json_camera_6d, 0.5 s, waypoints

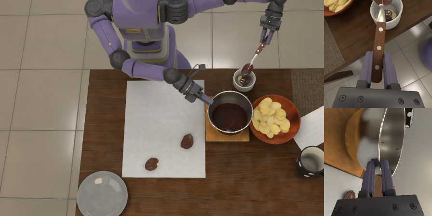R 182 -25 1762, 82 55 17, 30 -14 -94, 10. L 414 -269 1831, -21 89 40, -75 -41 52, 17. Camera 1762, -8 -36 -93
{"right": {"position": [0.182, -0.025, 1.762], "rotation": [0.494, -0.824, 0.278, 0.297, -0.140, -0.945], "gripper": 0.010}, "left": {"position": [0.414, -0.269, 1.831], "rotation": [-0.632, 0.190, -0.752, -0.746, -0.412, 0.523], "gripper": 0.017}}

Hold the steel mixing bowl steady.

{"right": {"position": [0.183, -0.023, 1.765], "rotation": [0.494, -0.824, 0.277, 0.303, -0.136, -0.943], "gripper": 0.009}, "left": {"position": [0.406, -0.268, 1.812], "rotation": [-0.915, 0.253, -0.315, -0.393, -0.379, 0.838], "gripper": 0.000}}
